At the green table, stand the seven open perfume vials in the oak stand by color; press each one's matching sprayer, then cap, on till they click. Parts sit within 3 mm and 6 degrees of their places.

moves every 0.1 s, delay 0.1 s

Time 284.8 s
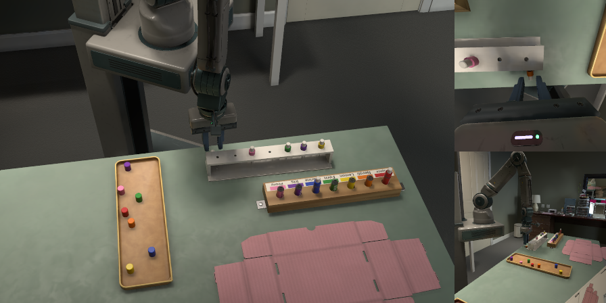C549 R488766482499600500402499481024e489621503

hold
hold
R499504500
R499508501
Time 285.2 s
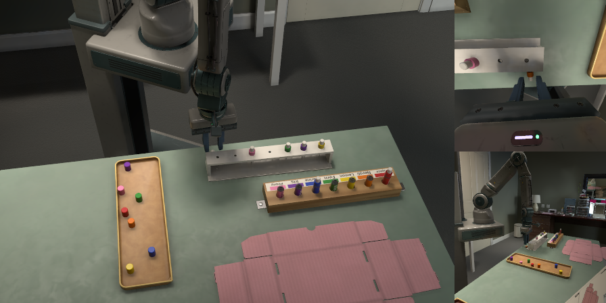C549 R488767482499600500402499480024e488622502

R499513501
R500515500
R500514500
R500509500
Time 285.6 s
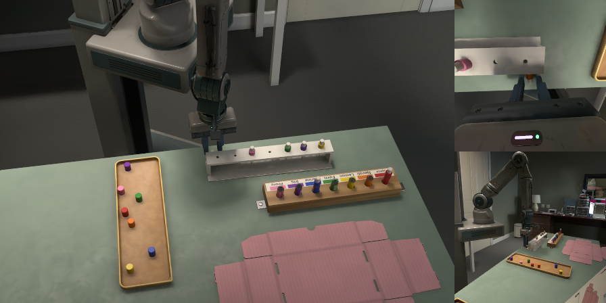C549 R488772482499600500402499480024e487626497

R501504500
R500501500
hold
R500500500500500500489
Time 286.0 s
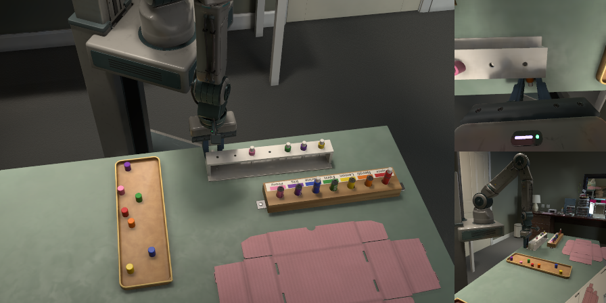C549 R488773482499600500402499480024e486627495

hold
hold
hold
R500500501
R499499506
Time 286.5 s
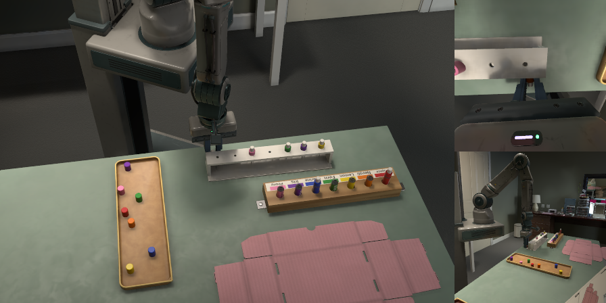C549 R488773482499600500402499480015e486627496

R497498512
R496498516
R496497517
R498487512
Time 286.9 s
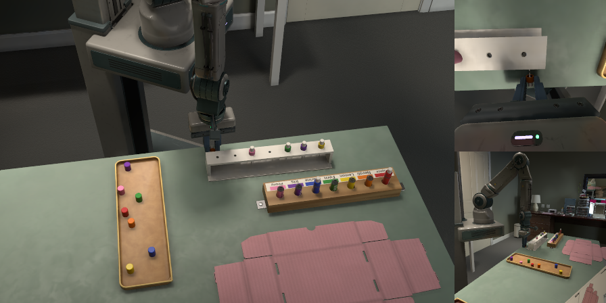C549 R486772488499600500402499481015e483626496

R500475505
R507461499501500500500
R515455498503500500500
R530459496505500501500
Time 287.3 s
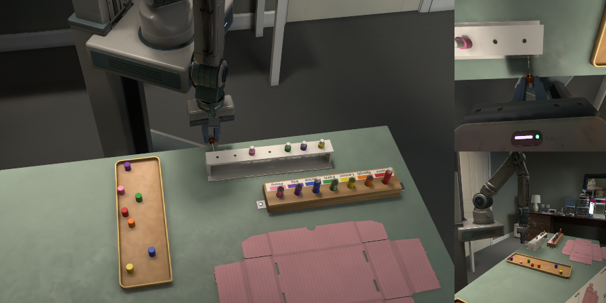C549 R488761488499600501402499481015e490615512

R541470494507500502500
R549484492509501502500
R553493492510501502500
R554498492510501502500
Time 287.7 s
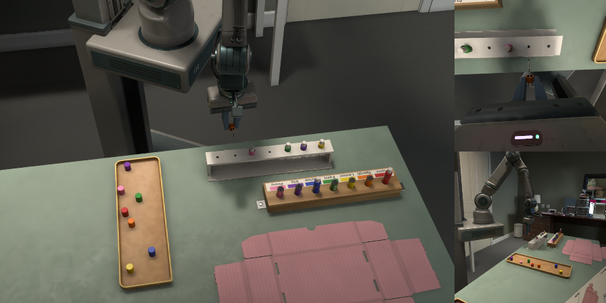C549 R505751486498599510402500481015e502616523

R555499492510500502500
R555500492510501502500
R555500493510501501500
R555500493510501501500
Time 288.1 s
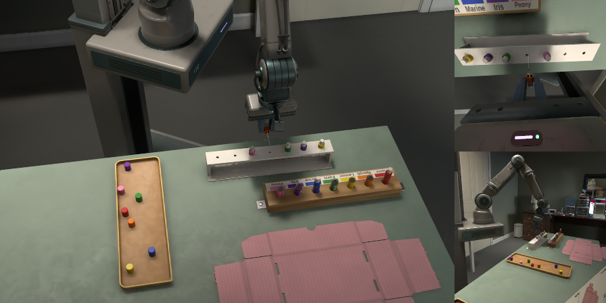C549 R527750483495597524402499482015e514625520

R554499492510501501500
R554499492510501501500
R554500492510501501500
R555503492510501501500
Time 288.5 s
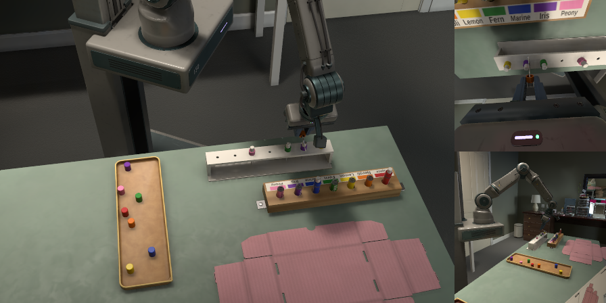C549 R549750480494592538401500483015e522638515

R553507492509501501500
R548518493508501501500
R541528494507501500500
R527533496505501500500
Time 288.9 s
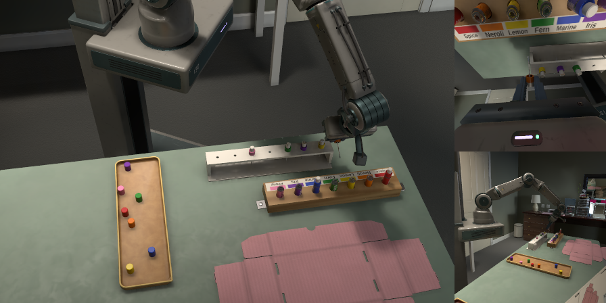C549 R569755477492587549401500484015e530659507

R513529496
R505515493494500498500
R503502489488500497500
R502493488484500497500
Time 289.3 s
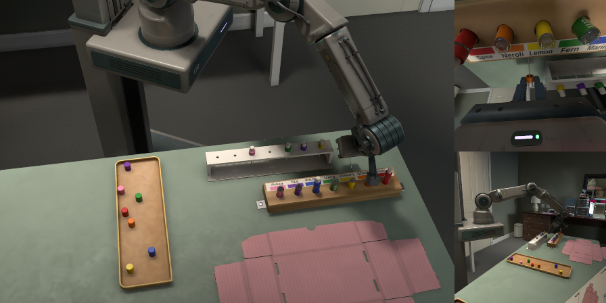C549 R575764474493589546401500484016e532664506

R501493489484500497497
R501495489483500498500
R501496489485500498500
R501497493490500499500
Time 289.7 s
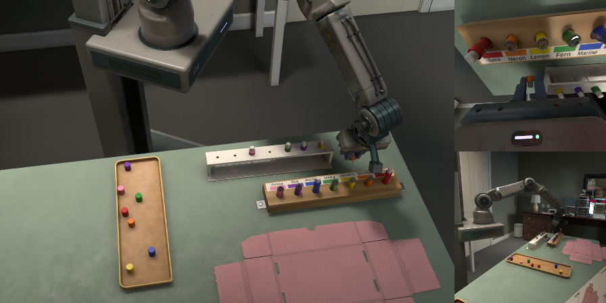C549 R575762471496596527401500484016e533655513

hold
hold
hold
hold
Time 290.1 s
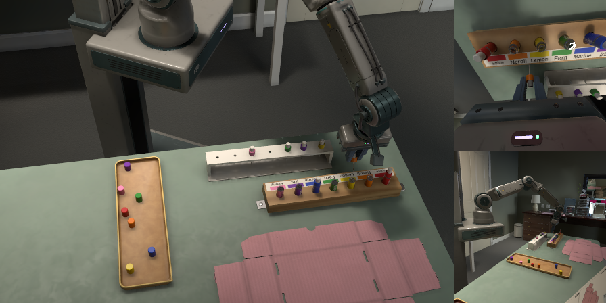C549 R576761469497598522401500484015e533654515

hold
R500499495493500499500
R501499490487500498500
R502498488484500497500
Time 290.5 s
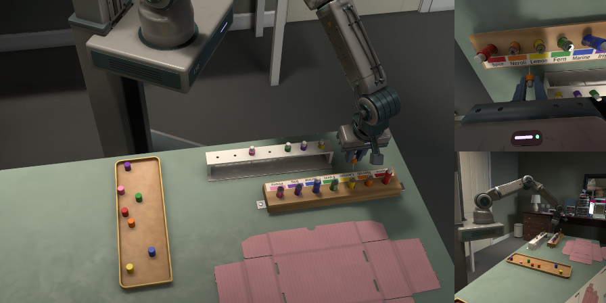C549 R576761467498599514401500484016e533652517

R502500489485500497500
R502499492490500498500
R501498497495500500492
R500493499499500500492
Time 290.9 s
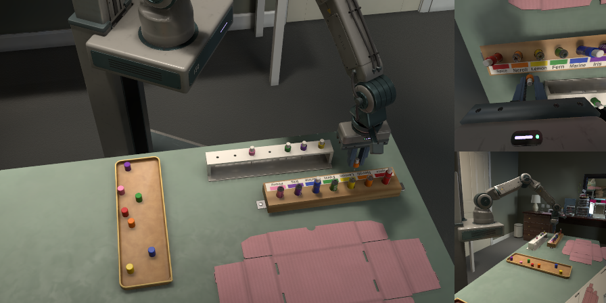C549 R576760464500600499401500484015e534649522

R499487501500500500492
R500478500e497489507
R502471498
R509467489502500501500
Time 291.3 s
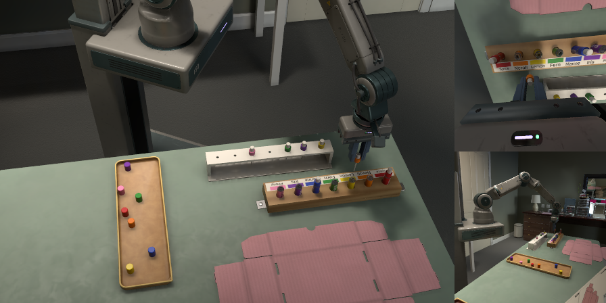C549 R576752464500600499401500484015e533645524

R515467478504501501500
R517480473505501501500
R516494475504501500500
R510502485
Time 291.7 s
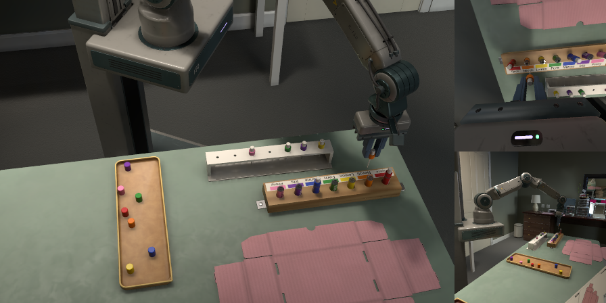C549 R582744455499600505401500485015e532651516

hold
hold
R500500501
hold
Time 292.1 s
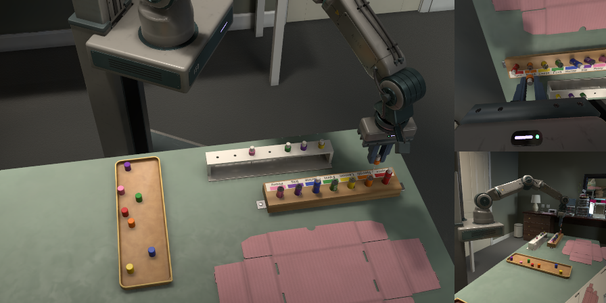C549 R584744454500600505401500485015e532653515

hold
hold
R500503502497500500500
R499507503494500500500
R499512503
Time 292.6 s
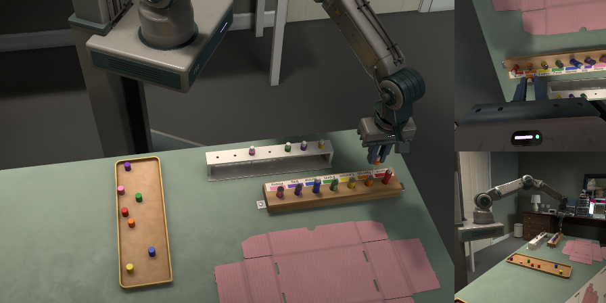C549 R583746455500600501401500485015e533652517

R499516500497500500500
R500521499
R500522500
R500519501
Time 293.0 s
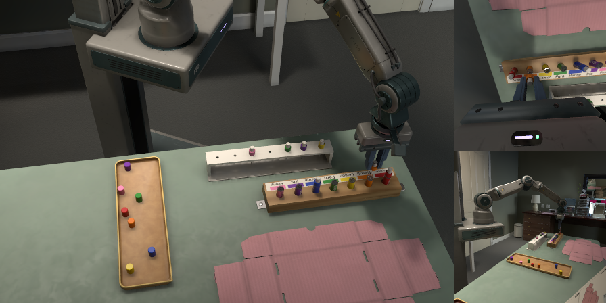C549 R583753455499600499401499485015e535655517

R500516500
R500511500
R500508500
R499506500
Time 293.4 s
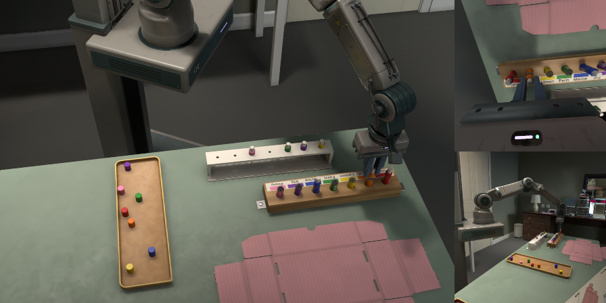C549 R583758455500600499401499485015e536658516

R499506501
hold
hold
hold
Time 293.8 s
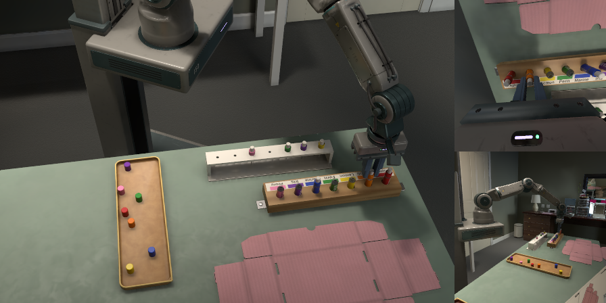C549 R583759455500600499401500485015e536658516

R499508500
R498514501
R498517502
R497519502
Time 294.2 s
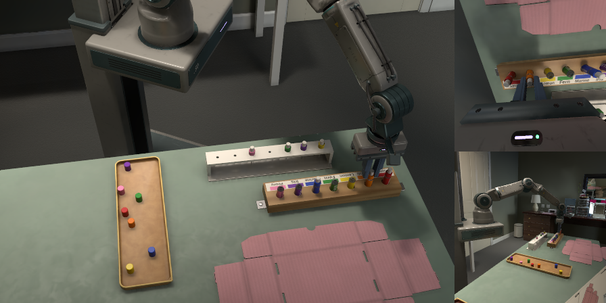C549 R583760454501600498401500485016e536658516

R497518503
R497514503
R499506501
R501499500
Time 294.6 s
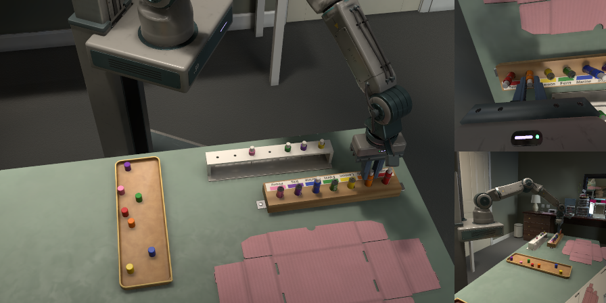C549 R583761455500600498401500485015e536658516

R501498499
hold
hold
R500499500
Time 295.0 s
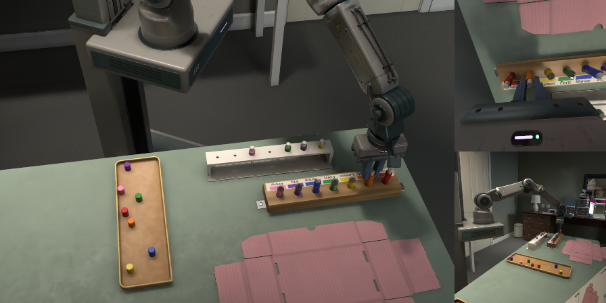C549 R583760454500600499401499485015e536659516

hold
hold
R500500500500500500513
hold
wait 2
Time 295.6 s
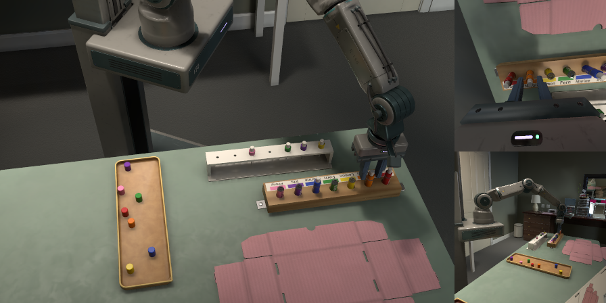C549 R583760454500600499401499485028e536659516

R500497500
R498486501
R495472504
R486462513
R476461523
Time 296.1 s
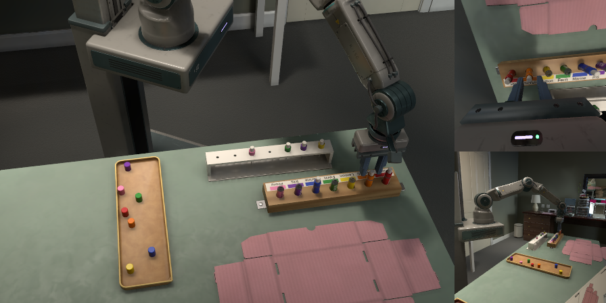C549 R582753455500600499401500485028e534651519

R465472533e483451530
R459487538e482456530
R456502540501500500500e482464526
R459510538
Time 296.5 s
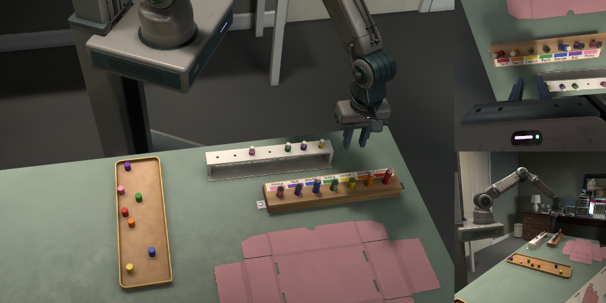C549 R568744468500600499401500485028e526633530

R469520528
R482524517
R492519507
hold
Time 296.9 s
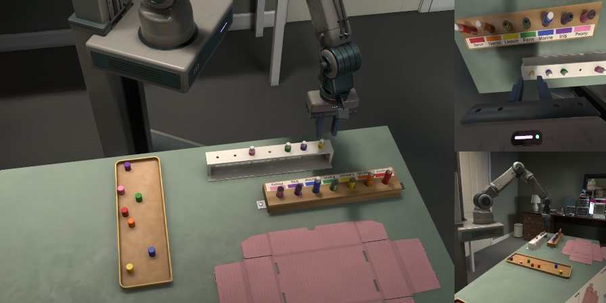C549 R557752478500600499401500486028e525630532

hold
hold
hold
R500512500
